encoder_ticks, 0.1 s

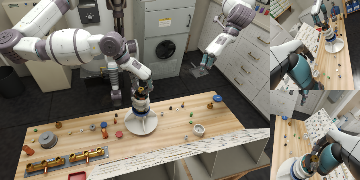R joints 73 43 -75 120 60 -62 24, 555 3 292, -1 0 -100, 61 80 0, 19, tips 21 39 153, 34 79 154, 8 79 154. L joints 57 81 -54 116 101 -56 -31, 526 360 331, 0 0 -100, -53 85 0, 56, tips 21 -6 153, 21 -110 155, 9 -54 92. Torso joints 566. Camera 1079 -138 835, -68 15 -72, 23 97 -2
2879,2541,1192,3417,2732,1338,2319,19,21,39,153,34,79,154,8,79,154,2691,2974,1434,3369,3200,1412,1695,56,21,-6,153,21,-110,155,9,-54,92,566

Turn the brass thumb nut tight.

2851,2512,1205,3463,2554,1203,2613,4,23,53,149,33,71,152,8,72,151,2692,2973,1434,3369,3199,1412,1695,56,21,-5,153,21,-110,155,9,-54,93,566
